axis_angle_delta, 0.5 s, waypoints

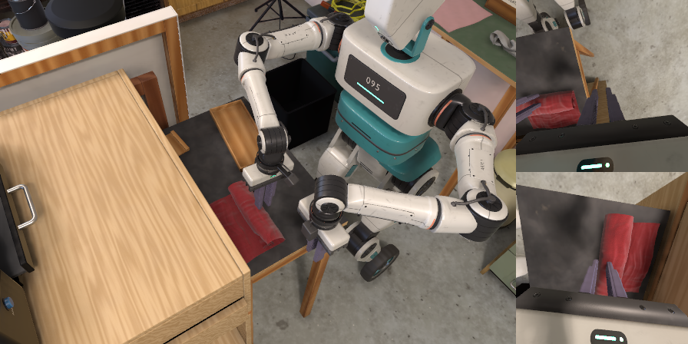R 512 -2 59, 9 -1 -100, 99 -13 9, 20. L 522 220 126, 0 0 -100, 13 99 0, 20. Base. Camera 906 488 1064, -36 -47 -81, -80 60 1

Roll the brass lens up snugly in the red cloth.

right position: 6.5 -0.9 0.1; rotation: -0.35 -0.94 0.01 0.2; gripper: 2.0
left position: 0.0 0.0 0.0
base: 0.0 0.0 0.0
